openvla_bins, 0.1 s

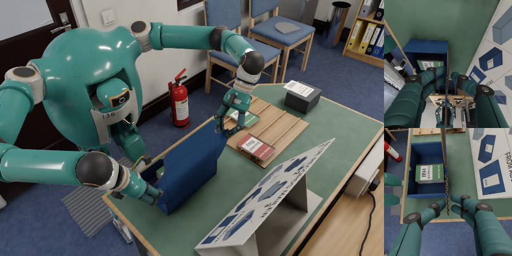R -110 173 785, 38 38 84, 71 47 -53, 9, tips 0 -12 146, 12 13 147, -12 13 147. L 107 13 933, -32 88 34, 71 46 -54, 9, tips 0 14 146, 12 -12 147, -12 -12 147. Base. Camera 847, -4 -73 -69

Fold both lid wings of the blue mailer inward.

128 128 128 128 128 128 0 128 129 128 128 127 128 128 127 128 128 128 128 128 128 128 0 128 127 128 128 129 128 128 129 128 128 128 128
